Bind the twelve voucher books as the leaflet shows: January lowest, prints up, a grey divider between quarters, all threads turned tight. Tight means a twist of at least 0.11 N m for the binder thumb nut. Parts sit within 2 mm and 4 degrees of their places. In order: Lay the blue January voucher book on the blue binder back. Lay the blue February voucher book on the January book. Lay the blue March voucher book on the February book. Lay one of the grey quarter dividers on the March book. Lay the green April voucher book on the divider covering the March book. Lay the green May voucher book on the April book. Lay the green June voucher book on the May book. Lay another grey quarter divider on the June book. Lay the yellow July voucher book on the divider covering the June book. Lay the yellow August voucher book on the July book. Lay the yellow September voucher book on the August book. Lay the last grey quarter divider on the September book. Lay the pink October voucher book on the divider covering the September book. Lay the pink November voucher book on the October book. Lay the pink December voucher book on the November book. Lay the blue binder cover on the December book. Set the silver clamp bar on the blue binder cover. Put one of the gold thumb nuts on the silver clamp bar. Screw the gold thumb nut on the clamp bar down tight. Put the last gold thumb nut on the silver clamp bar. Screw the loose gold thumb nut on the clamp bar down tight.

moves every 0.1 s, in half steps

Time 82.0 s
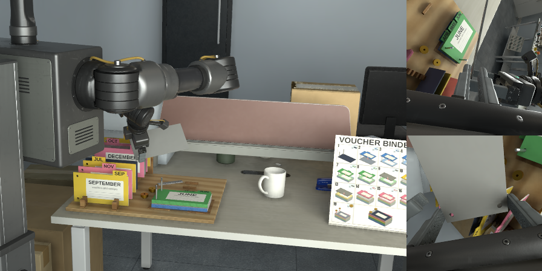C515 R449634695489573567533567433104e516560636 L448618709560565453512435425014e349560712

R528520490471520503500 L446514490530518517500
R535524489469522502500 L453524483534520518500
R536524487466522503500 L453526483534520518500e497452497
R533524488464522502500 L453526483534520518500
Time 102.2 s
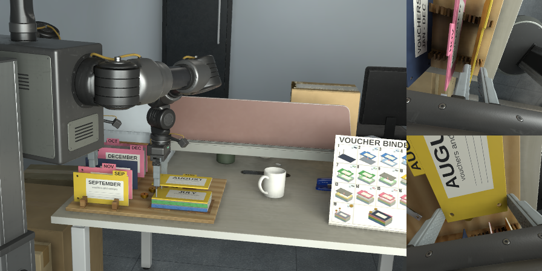C515 R470660687500600500486500401104e503562645 L415646678504600500486500401014e368547707

R500514500 L503542499
R500514500 L503542499
R500516500 L501538498
R500514500 L500530500500500500486
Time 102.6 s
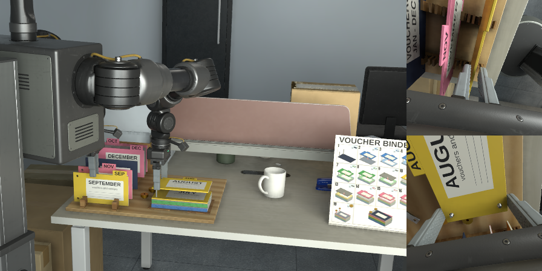C515 R470664687500600499486499401104e502564645 L415655678503600500486500401014e370554707

R500512500 L498518499
R500510500
hold
hold
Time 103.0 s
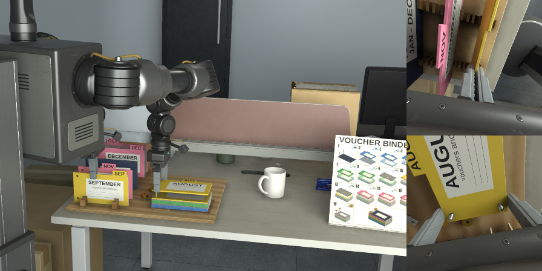C515 R470666687500600500486499401104e502566645 L415657678503600499486500401003e370556707

hold
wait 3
R500514500 L502480501
R498526499 L500456500
R498530499 L498430499
